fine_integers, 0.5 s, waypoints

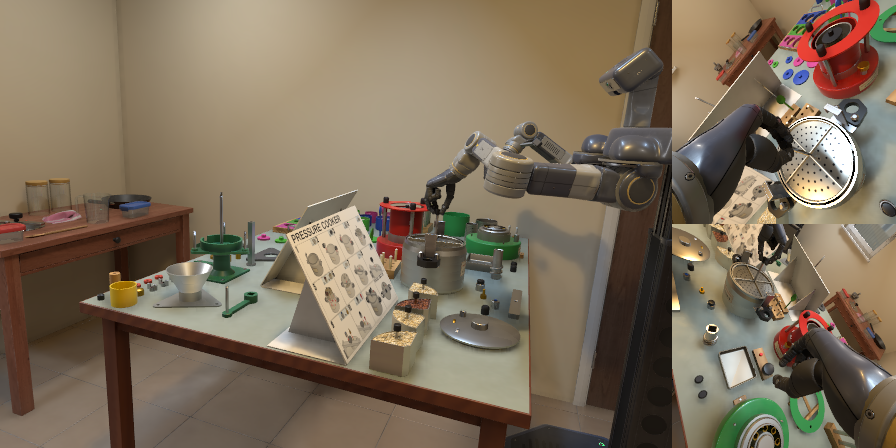R 369 -340 292, 0 0 -100, 79 61 0, 6, tips 15 32 125, 16 61 125, 6 44 74, -10 40 66, -22 39 59. L 529 12 245, 2 0 -100, -94 35 -1, 7, tips 15 -36 124, 24 -56 125, 7 -60 125, -10 -43 56, -22 -41 51. Base. Camera 368 1457 493, 32 -92 -21, -94 -33 4
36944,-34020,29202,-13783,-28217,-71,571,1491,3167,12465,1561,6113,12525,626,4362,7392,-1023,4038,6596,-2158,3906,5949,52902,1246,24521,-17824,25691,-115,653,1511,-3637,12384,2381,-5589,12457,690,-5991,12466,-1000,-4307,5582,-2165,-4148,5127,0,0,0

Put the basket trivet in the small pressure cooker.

36948,-34003,29211,-13769,-28203,-20,659,1497,3170,12466,1527,6172,12524,621,4346,7379,-1028,4040,6609,-2090,3893,5865,52887,1239,16642,-18034,25738,30,0,1561,-4873,11970,2205,-5040,12224,591,-5206,12109,-1034,-4255,5595,-2081,-4036,5258,-45,-6,0
